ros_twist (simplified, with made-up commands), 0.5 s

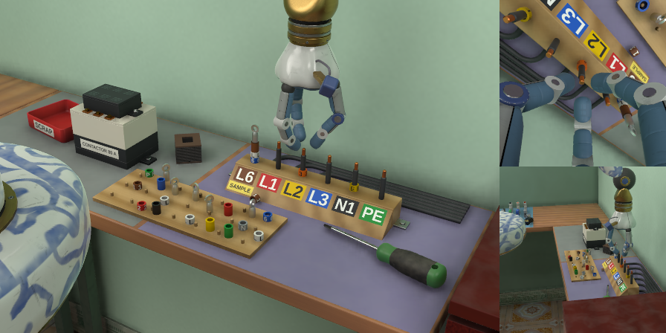R 583 -67 813, -1 0 -100, -37 93 0, 18, tips 0 -17 146, 15 9 146, -15 8 146. Base. Camera -151 -544 1243, 69 54 -48, 62 -78 1

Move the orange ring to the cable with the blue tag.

twist: {linear: {x: 0.001, y: 0.000, z: -0.067}, angular: {x: 0.00, y: -0.01, z: 0.08}}
gripper: {position: 0.019}
thumb: {thumb_x: 0.000, thumb_y: 0.000, thumb_z: 0.000}
index: {index_x: 0.000, index_y: 0.000, index_z: 0.000}
middle: {middle_x: 0.000, middle_y: 0.000, middle_z: 0.000}
cmd_vel: {linear: {x: 0.000, y: 0.000}, angular: {z: 0.000}}
